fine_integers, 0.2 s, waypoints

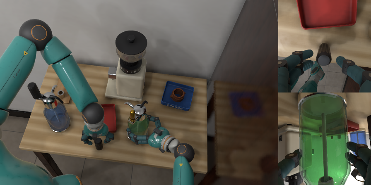R 514 90 100, -10 92 -38, -99 -11 0, 81, tips 0 -50 146, 12 49 147, -12 47 147. L 352 148 75, -1 1 -100, 74 -67 -1, 44, tips 0 31 145, 12 -30 147, -12 -30 147. Base. Camera 164 -258 1142, 37 38 -85, 76 -64 4
51353,9044,10004,-15898,14178,10603,8133,0,-5043,14562,1152,4887,14661,-1151,4713,14689,35215,14845,7467,-28643,-12715,52,4366,0,3100,14522,1151,-2978,14662,-1151,-2974,14679,0,0,0

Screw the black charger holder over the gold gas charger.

51385,9013,9826,-15898,14164,10599,6662,0,-2679,14355,1151,3073,14558,-1151,2988,14585,35230,14894,5862,-28758,-12612,4,4426,0,3101,14504,1151,-3060,14687,-1151,-3007,14686,6,5,-2
